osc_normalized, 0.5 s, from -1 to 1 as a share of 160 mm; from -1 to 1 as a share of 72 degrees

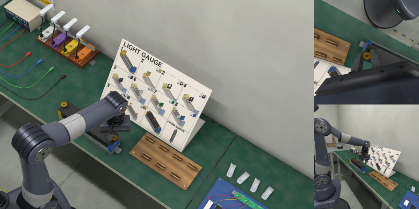R 416 76 85, 0 0 -100, -90 43 0, 24. Base. Camera -32 -671 1536, 38 45 -81, 84 -54 9

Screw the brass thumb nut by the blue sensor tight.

[-0.002, 0.000, -0.001, -0.001, 0.000, -0.501, 0.99, 0.000, 0.000, 0.000]
